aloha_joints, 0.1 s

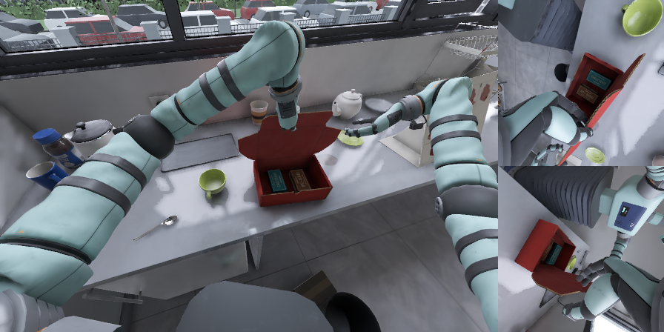R joints 66 39 -1 48 152 -141 -93, 605 -246 1072, 52 67 -53, -82 57 -7, 44, tips 12 11 105, 18 67 106, 3 68 105. L joints 88 25 -43 87 109 -117 -63, 544 -38 1126, 81 -17 -56, 59 30 75, 1, tips 12 -29 104, 18 -42 104, 3 -43 103. Torso joints 258. Base. Head 8 42. Camera 132 9 1382, 66 10 -75, 14 -99 -2
[1.538, 0.429, -0.753, 1.517, 1.903, -2.047, -1.102, 0.01, 0.012, -0.029, 0.104, 0.018, -0.042, 0.104, 0.003, -0.043, 0.103, 1.149, 0.673, -0.013, 0.839, 2.645, -2.460, -1.626, 0.54, 0.012, 0.011, 0.105, 0.018, 0.067, 0.106, 0.003, 0.068, 0.105, 0.258, 0.000, 0.000, 0.000, 0.138, 0.733]

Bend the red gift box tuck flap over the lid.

[1.455, 0.424, -0.806, 1.696, 1.641, -2.030, -1.071, 0.00, 0.014, -0.043, 0.100, 0.017, -0.037, 0.102, 0.003, -0.042, 0.104, 1.156, 0.668, -0.013, 0.820, 2.636, -2.461, -1.636, 0.54, 0.012, 0.011, 0.105, 0.018, 0.067, 0.106, 0.003, 0.068, 0.105, 0.258, 0.000, 0.000, 0.000, 0.135, 0.733]
